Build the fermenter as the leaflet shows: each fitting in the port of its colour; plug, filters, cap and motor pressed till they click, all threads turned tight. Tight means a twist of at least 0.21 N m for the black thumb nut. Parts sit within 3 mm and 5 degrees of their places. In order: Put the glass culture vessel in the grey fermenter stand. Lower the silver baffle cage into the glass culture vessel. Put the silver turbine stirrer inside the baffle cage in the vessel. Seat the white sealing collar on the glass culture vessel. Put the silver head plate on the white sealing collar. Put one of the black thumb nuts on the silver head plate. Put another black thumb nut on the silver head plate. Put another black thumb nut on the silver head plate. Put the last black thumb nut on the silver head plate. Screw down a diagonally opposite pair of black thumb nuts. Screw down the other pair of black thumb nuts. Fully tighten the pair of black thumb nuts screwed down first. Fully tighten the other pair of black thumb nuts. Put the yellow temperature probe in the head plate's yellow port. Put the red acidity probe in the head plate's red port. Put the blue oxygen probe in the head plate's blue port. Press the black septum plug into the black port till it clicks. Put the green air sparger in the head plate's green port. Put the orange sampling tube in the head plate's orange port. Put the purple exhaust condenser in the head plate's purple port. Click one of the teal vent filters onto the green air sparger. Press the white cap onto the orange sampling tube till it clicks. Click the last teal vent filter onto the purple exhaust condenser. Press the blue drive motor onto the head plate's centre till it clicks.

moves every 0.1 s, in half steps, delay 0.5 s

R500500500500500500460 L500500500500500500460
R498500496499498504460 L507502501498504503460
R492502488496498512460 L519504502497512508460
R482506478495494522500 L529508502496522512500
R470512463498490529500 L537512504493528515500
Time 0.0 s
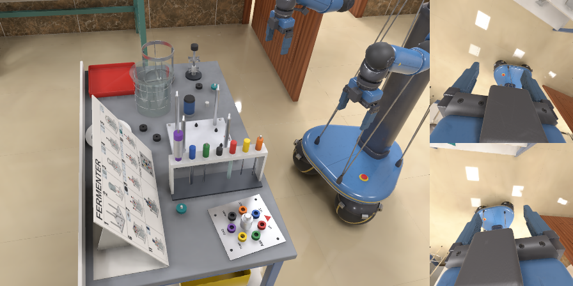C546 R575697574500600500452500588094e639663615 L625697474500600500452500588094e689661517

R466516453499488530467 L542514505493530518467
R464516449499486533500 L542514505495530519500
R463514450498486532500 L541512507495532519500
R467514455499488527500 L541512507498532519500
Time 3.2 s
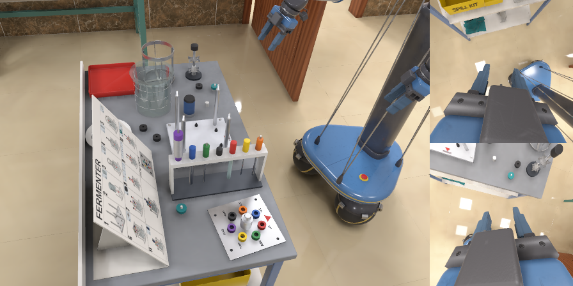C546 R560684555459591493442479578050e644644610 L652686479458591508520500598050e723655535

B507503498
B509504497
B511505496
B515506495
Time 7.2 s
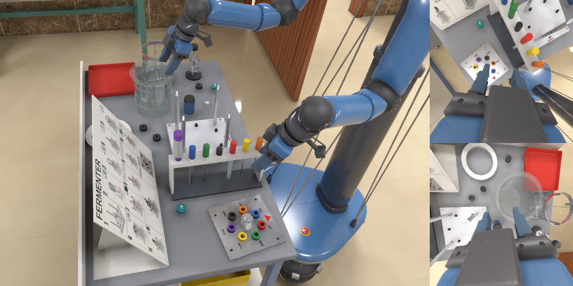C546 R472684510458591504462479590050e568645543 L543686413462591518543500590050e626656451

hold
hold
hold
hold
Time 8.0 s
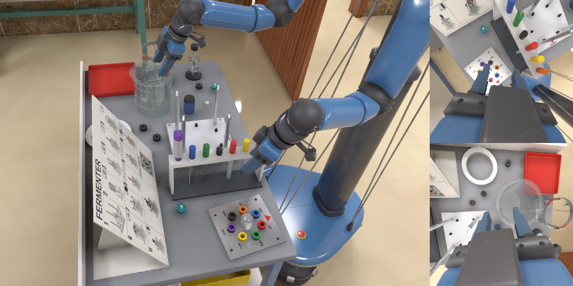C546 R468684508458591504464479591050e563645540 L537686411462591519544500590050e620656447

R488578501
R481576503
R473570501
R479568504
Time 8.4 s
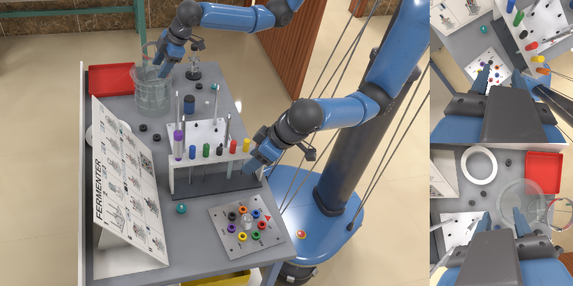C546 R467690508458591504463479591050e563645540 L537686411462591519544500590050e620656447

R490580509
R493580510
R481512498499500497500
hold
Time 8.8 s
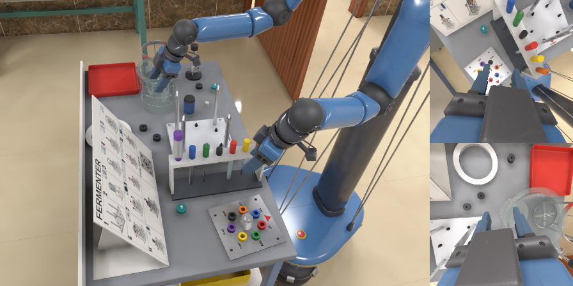C546 R462702508455589504464478591051e559642539 L538686411461590519544500590050e620655448

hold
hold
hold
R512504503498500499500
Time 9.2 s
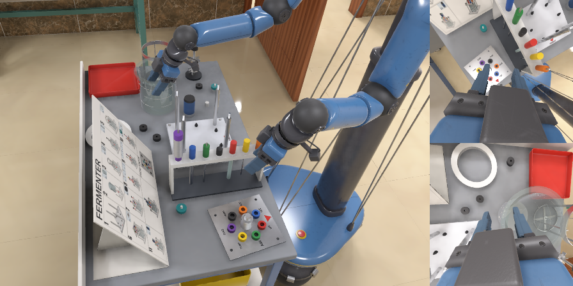C546 R461706508454588507465475590050e559642538 L538686411462590519544500590050e620656448

R513520506497500497500 L497502501
R512526507498498495500
R513524506498498495500
R515520505498500495500
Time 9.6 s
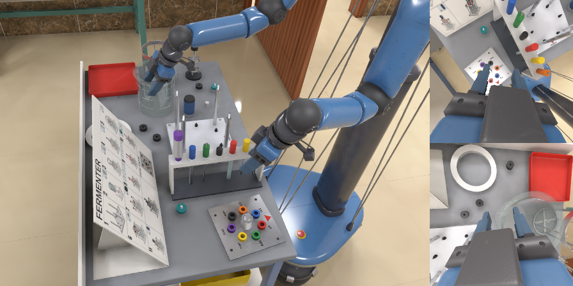C546 R459705508454588506465476591050e558641538 L537686411462591519544500590050e620656447

R518516504
hold
hold
R500500500
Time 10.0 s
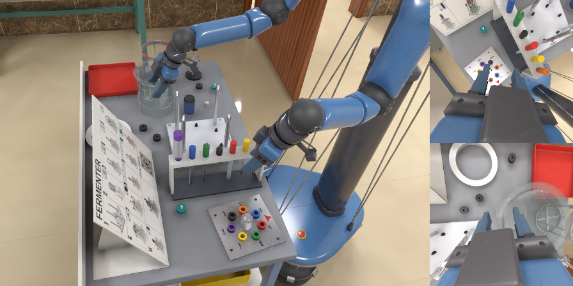C546 R462708509456590504464478591050e560643539 L537686411462591519544500590050e620656447

hold
hold
hold
R502498501500498500460
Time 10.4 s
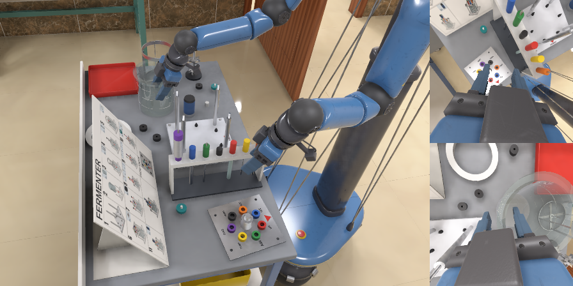C546 R465711509457590503464479591050e561644540 L538686411462590519544500590050e620656447

R502498501500498500460
R500500500500500500460
hold
R500500500500500500460
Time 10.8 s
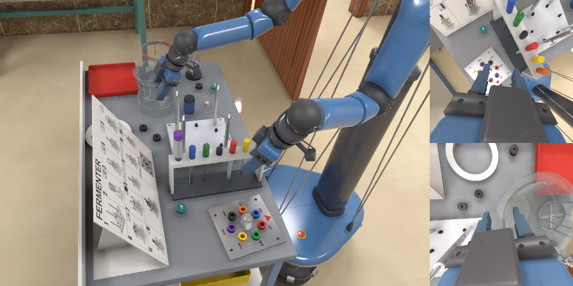C546 R464711509458590503464480591050e561644540 L537686411462591519544500590050e620656447

R500500500500500500467
hold
R502500501
hold
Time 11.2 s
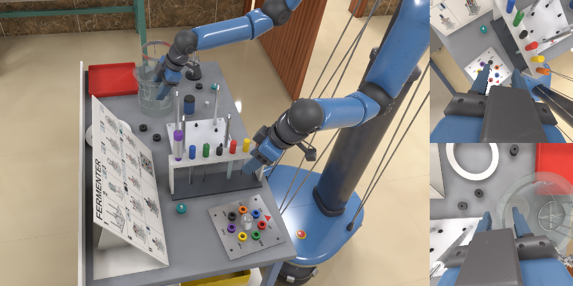C546 R465711509457590503463479591041e561644540 L537686411462591519544500590050e620656447

hold
R503474499
R503446497
R507416490
R514400482
R523394473
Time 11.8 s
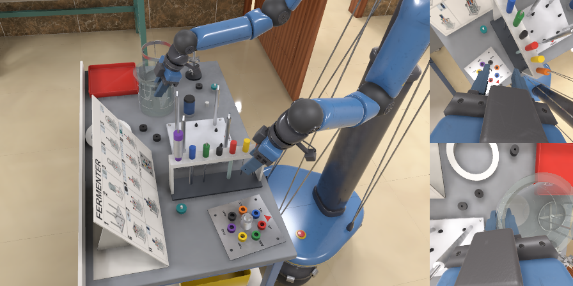C546 R464711509458591503463480590019e561644540 L537686411462591519544500590050e620656447

R526394470
R527396468
R527396468503500503500
R529400465
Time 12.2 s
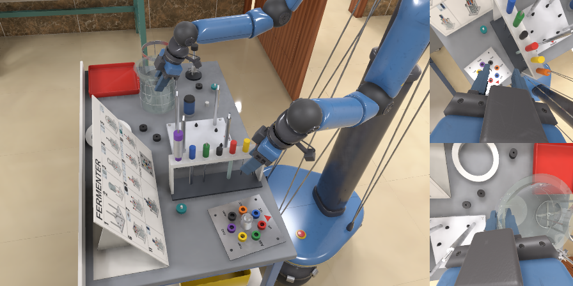C546 R466700508459591502463481591019e564645540 L537687411462591519544500590050e620656447

R534404463503498503500
R543418453
R554434443503500503500
R565456432
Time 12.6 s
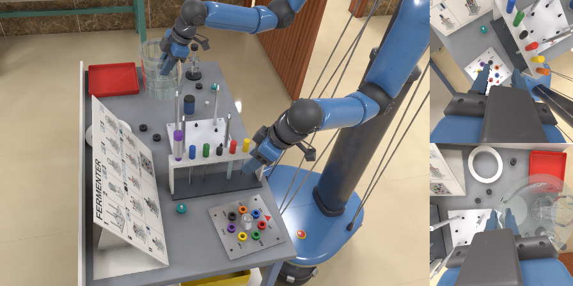C546 R472678502459591503463481591019e564645537 L537686411462591519544500590050e620656447

R570476426
R573490425503498503500
R570494426
R565496432
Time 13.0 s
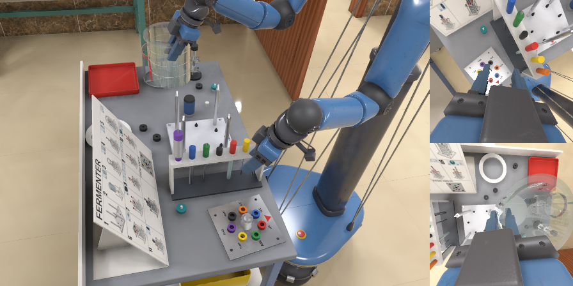C546 R481661492458591503463480591019e565643531 L537686411462591519544500590050e620656447

R556496442
R544496456
R530496472
R516496488
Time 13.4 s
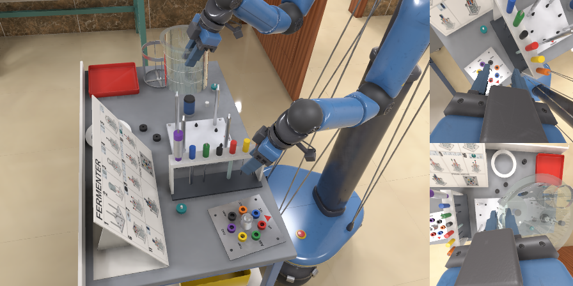C546 R496658476457590504463479591019e571643524 L537687411462591519544500590050e620656447

hold
hold
R501494503504500502500
R502494501505500502500
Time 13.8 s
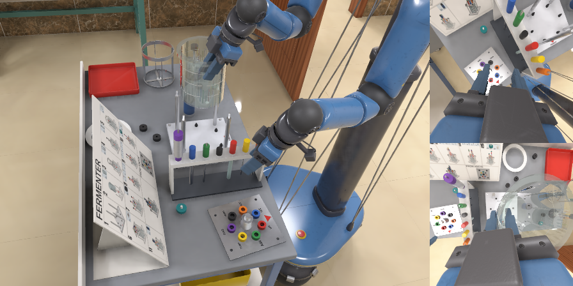C546 R506658465457590503463479591019e574642520 L537686411462591519544500590050e620656447

R499496502509500504500
R494500504509500504500
hold
hold
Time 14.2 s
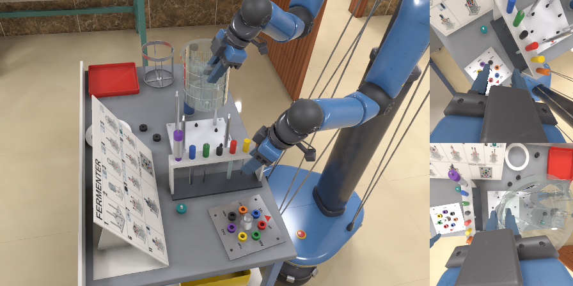C546 R508658464457590503463479591019e575642519 L537686411462591519544500590050e620656448

R502494501504500502500
hold
R504498502
R504516502
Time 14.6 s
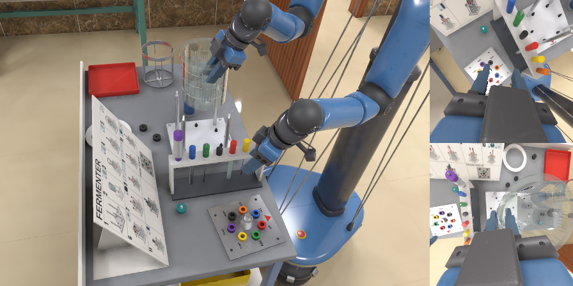C546 R507659464456589506463475590019e575642519 L537687411462591519544500590050e620656448

R504540502
R504564502
R504576502
R504580502
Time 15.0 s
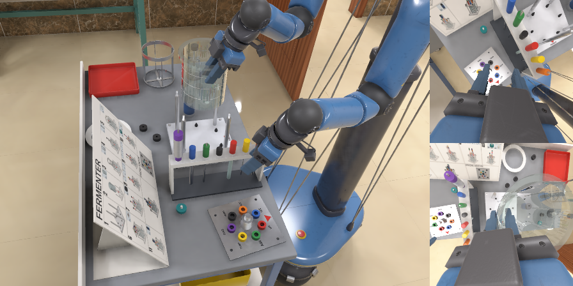C546 R507659464455589507464475590019e575642519 L537686411462591519544500590050e620656448

R504582502
R504582502
R504578502
R504570502
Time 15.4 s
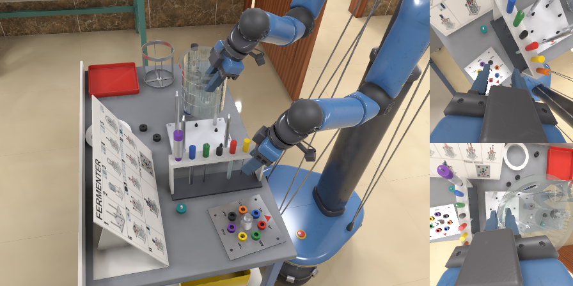C546 R507671464455589506463475590019e578644523 L537686411462591519544500590050e620656447

R504562502
R502548501
R502538501
R504526502
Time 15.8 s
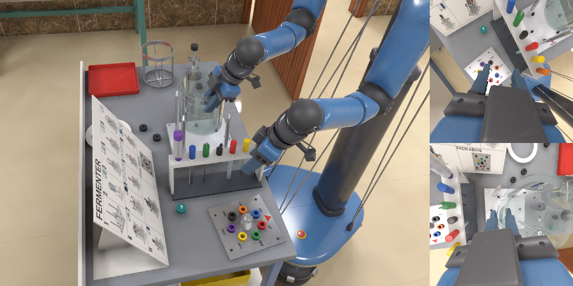C546 R507690464455589506463475590019e579646525 L537686411462591519544500590050e620656448

R503516503
R503504503
hold
hold
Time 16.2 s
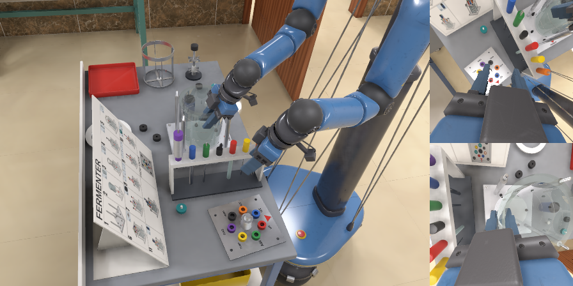C546 R507703464455589506463475590019e580646525 L537686411462591519544500590050e620656448

R502498501504500502500
hold
R502494501
hold
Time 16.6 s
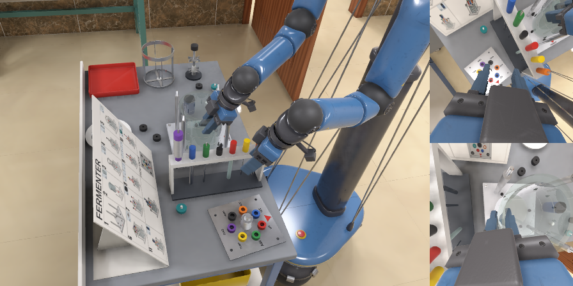C546 R507708464456589507463475590019e579646525 L537686411462591519544500590050e620656447

hold
hold
R500500500500500500525
hold
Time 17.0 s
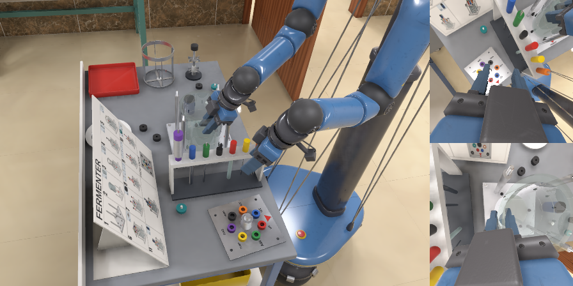C546 R507708464455589507463475590019e579646525 L537687411462591519544500590050e620656448

hold
hold
hold
hold
hold
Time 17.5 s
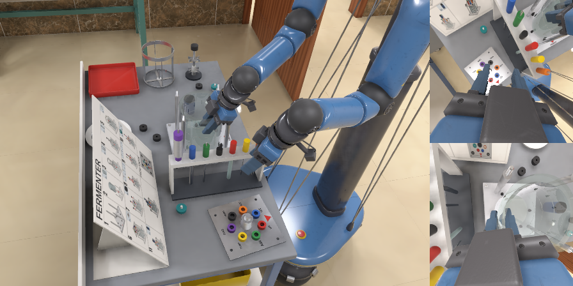C546 R507708464456590506463476590024e579646525 L537686411462591519544500590050e620656448

hold
R513476499500500500530
R525452498
R526438501
R518432508501498498500
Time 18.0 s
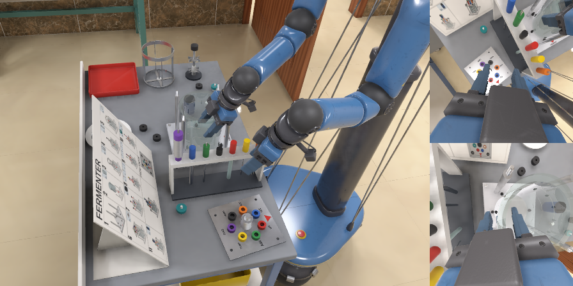C546 R507708464456589507463475590044e579646525 L537686411462591519544500590050e620656447

R496440533499492497500
R471456560497490497500
R458476580496488494500
R452490593496486494500
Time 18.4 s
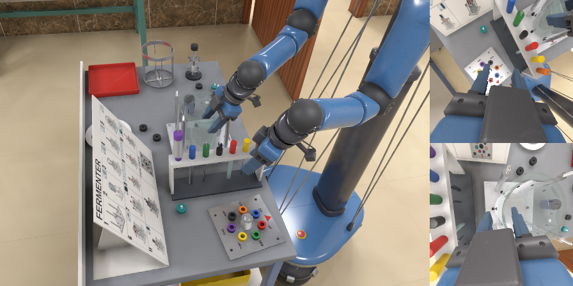C546 R511701463455589507463475590044e581647526 L537686411462591519544500590050e620656448

R451500596496486494500
R452502595496486494500
R452504595498488495500
R452506593498488495500
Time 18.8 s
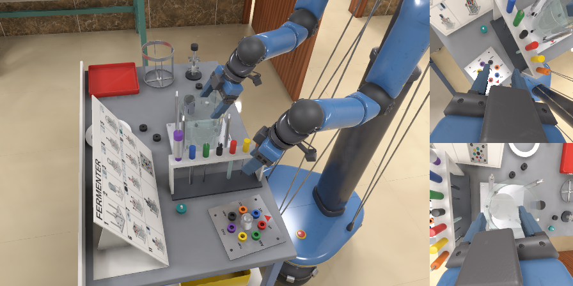C546 R507689475458591502456478587074e582650534 L537686411462590519544500590050e620656447

R452508593498486495500
R452510595498486495500
R453512595499488493500
R453512595499488493500
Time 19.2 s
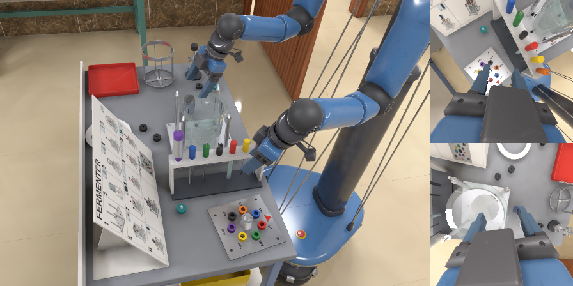C546 R496689496463593494446483582074e582653544 L537686411462591519544500590050e620656448

R452510595498486495500
R452510593498486495500
R454512594499488493500
R454512594499488493500
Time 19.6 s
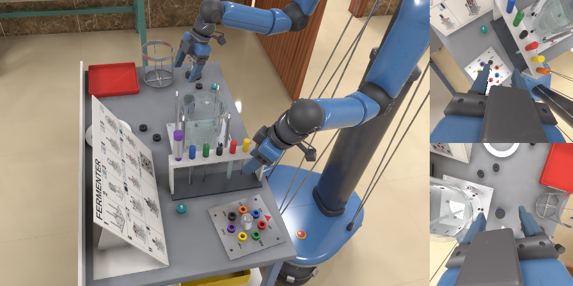C546 R487691515467594489438487577074e580653549 L537686411462590519544500590050e620656447

R453512595498486495500
R454512594499486493500
R458510586501488494500
R462508577500490496500
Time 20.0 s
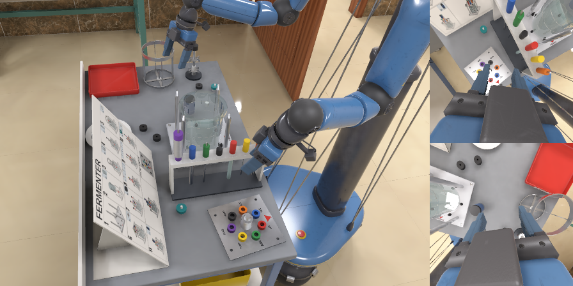C546 R476694535474595484429492570074e572650554 L537686411462591519544500590050e620656448

R471506560500492496500
R482502540501494498500
R491500520
hold
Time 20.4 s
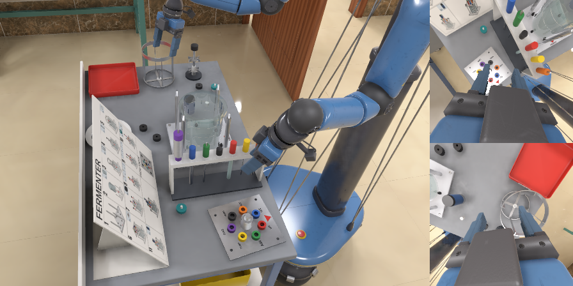C546 R466697556481596480422497562074e559645561 L537686411462591519544500590050e620656447

hold
hold
R500524496
R498548490499502497500
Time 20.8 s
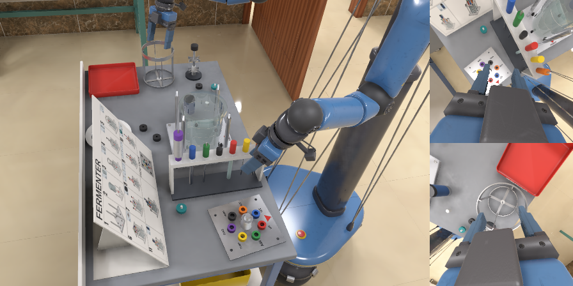C546 R460699568485597479418500558074e549638568 L537686411462591519544500590050e620656448

R493560486
R491560485
R492548488
R495532491
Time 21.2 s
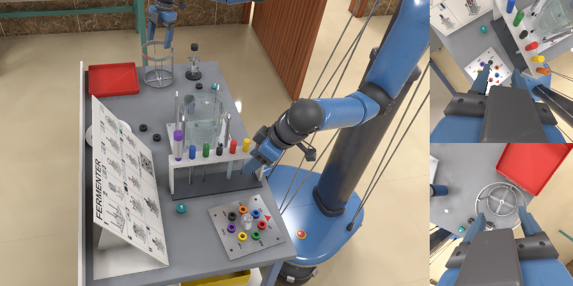C546 R460699568484597479419499558074e548637568 L537686411462591519544500590050e620656448

R499514497
R500502500
hold
hold
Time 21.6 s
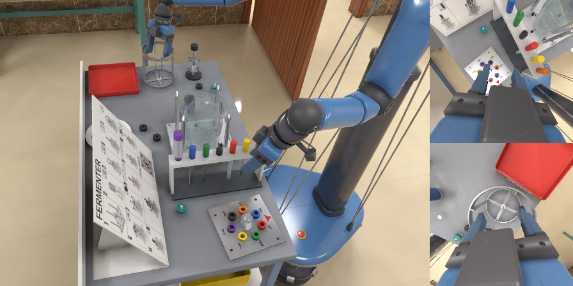C546 R459713565486597479419501559074e543633567 L537686411462591519544500590050e620656448

R500500500500500500518
hold
hold
hold
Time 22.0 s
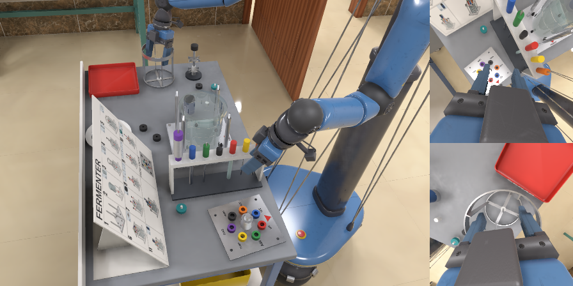C546 R458715564485597479419500559074e542632567 L537686411462591519544500590050e620656448

hold
hold
hold
hold
R505472493
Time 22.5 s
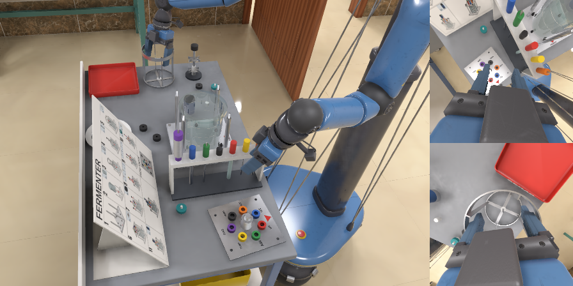C546 R458715564485597479419500559088e542632567 L537686411462591519544500590050e620656448

R510446483
R520432459500502500500
R535428437
R541430422500502500500
R543436418500504500500
R543438416
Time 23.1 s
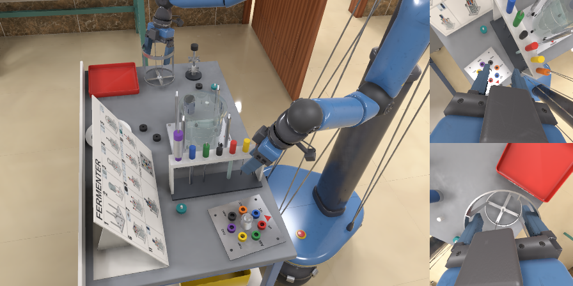C546 R459711563485597479419500559089e543633567 L537686411462591519544500590050e620656447

R542438416500502500500
R541438417
R543438418498502499500
R543436418498504499500
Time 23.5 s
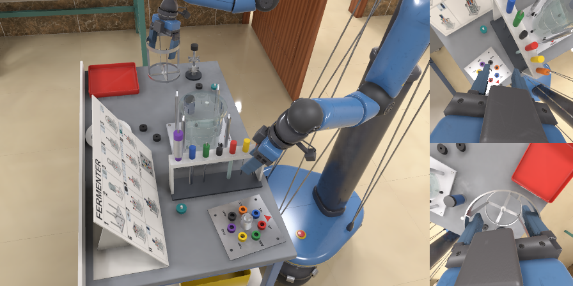C546 R467695547485597480421500561089e556643559 L537686411462591519544500590050e620656447

R543436416
R542438416500502500500
R542442414500502500500
R546452411498502499500
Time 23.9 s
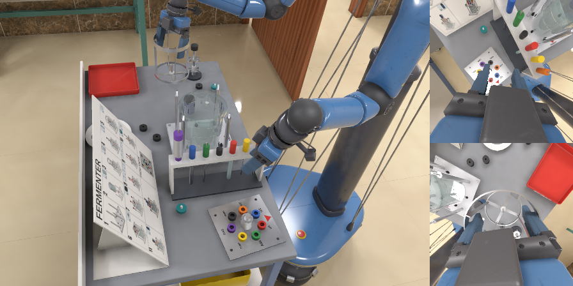C546 R477681529484597480422500562089e562646553 L537686411462591519544500590050e620656447

R548464407498502499500
R549480404500502500500
R549494404500502500500
R545510413498502499500
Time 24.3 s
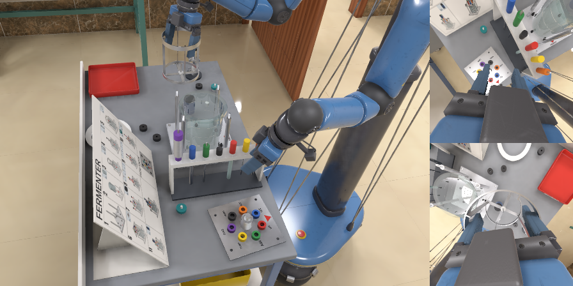C546 R486668511484597481423500564089e564646546 L537686411462591519544500590050e620656447

R539522426498502499500
R529528449
R518526469
R508514486500502500500
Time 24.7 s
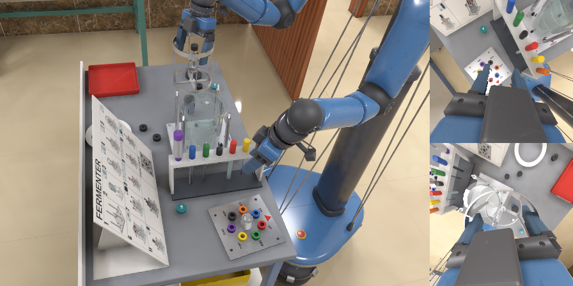C546 R495664493483597481425500566089e565646539 L537686411462591519544500590050e620656448

hold
hold
hold
R502510501
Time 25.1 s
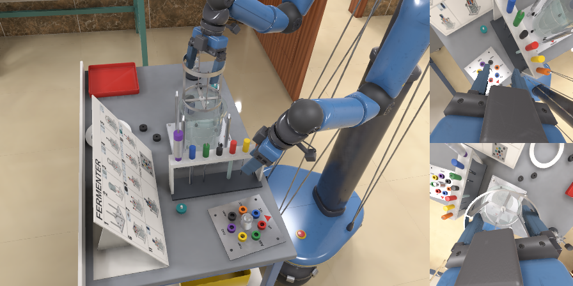C546 R503669477483597481425500567089e570646533 L537686411462591519544500590050e620656447

R502522501
R502524501
R502516501
R502506501
hold
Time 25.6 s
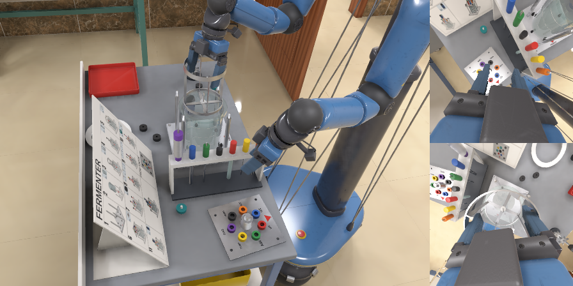C546 R503670477483597481426500567089e571646533 L537686411462591519544500590050e620656448

R500498500
hold
hold
R502520501
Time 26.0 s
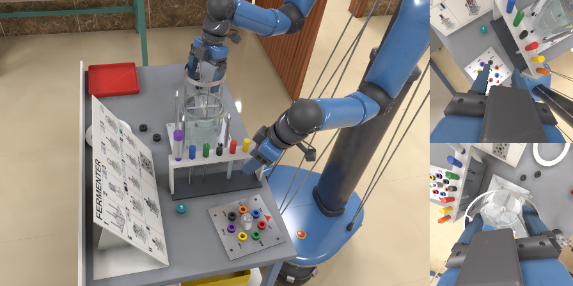C546 R504675477483597481426500567089e572647534 L537686411462591519544500590050e620656448

R502546501
R502572501
R500586500
R499590502
R501588503
R502576501
